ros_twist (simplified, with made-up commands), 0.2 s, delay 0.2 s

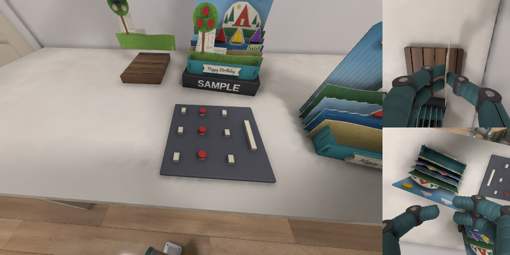R 436 -215 275, 0 0 -100, -48 88 0, 17, tips 0 -18 129, 12 16 131, -12 16 131. L 579 362 186, 5 1 -100, 97 24 5, 0, tips 0 7 145, 12 -7 146, -12 -7 146. Base. Head 18 50. Camera 181 24 219, 61 20 -77, 31 -95 0

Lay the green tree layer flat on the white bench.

right_twist: {linear: {x: 0.000, y: 0.000, z: 0.000}, angular: {x: 0.00, y: 0.00, z: 0.00}}
right_gripper: {position: 0.017}
right_thumb: {thumb_x: 0.000, thumb_y: 0.000, thumb_z: 0.000}
right_index: {index_x: 0.000, index_y: 0.000, index_z: 0.000}
right_middle: {middle_x: 0.000, middle_y: 0.000, middle_z: 0.000}
left_twist: {linear: {x: -0.031, y: -0.009, z: 0.001}, angular: {x: 0.10, y: -0.08, z: 0.73}}
left_gripper: {position: 0.000}
left_thumb: {thumb_x: 0.000, thumb_y: 0.000, thumb_z: 0.000}
left_index: {index_x: 0.000, index_y: 0.000, index_z: 0.000}
left_middle: {middle_x: 0.000, middle_y: 0.000, middle_z: 0.000}
cmd_vel: {linear: {x: 0.000, y: 0.000}, angular: {z: 0.00}}
head: {pan: 0.00, tilt: 0.00}
